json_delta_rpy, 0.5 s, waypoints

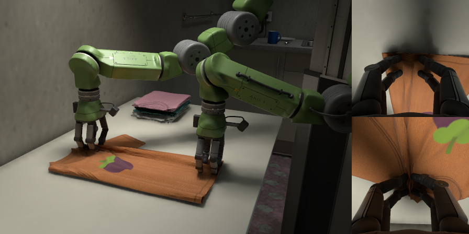R 619 -251 12, 0 0 -100, 68 73 0, 2, tips 18 -10 142, 18 8 142, -18 8 142, -18 -9 142. L 359 -10 16, 0 -1 -100, 68 73 0, 34, tips 18 24 146, 18 -26 146, -18 -25 147, -18 25 147. Base. Camera 783 673 426, -40 -85 -33, -91 42 2

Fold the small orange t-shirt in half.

{"right": {"position": {"x": 5.2, "y": 6.4, "z": -4.0}, "rotation": {"roll": 0.1, "pitch": -0.1, "yaw": 0.0}, "grip": 0.00, "thumb": {"thumb_x": 0.0, "thumb_y": 22.1, "thumb_z": -11.4}, "index": {"index_x": 0.0, "index_y": -31.0, "index_z": -19.7}, "middle": {"middle_x": 0.0, "middle_y": -30.3, "middle_z": -19.3}, "ring": {"ring_x": 0.0, "ring_y": 32.0, "ring_z": -19.0}}, "left": {"position": {"x": 5.2, "y": 6.4, "z": -4.0}, "rotation": {"roll": 0.4, "pitch": 0.6, "yaw": 0.6}, "grip": 0.14, "thumb": {"thumb_x": 0.0, "thumb_y": -9.4, "thumb_z": 0.0}, "index": {"index_x": 0.0, "index_y": 8.1, "index_z": -0.2}, "middle": {"middle_x": 0.0, "middle_y": 9.7, "middle_z": -0.1}, "ring": {"ring_x": 0.0, "ring_y": -9.3, "ring_z": -0.1}}}
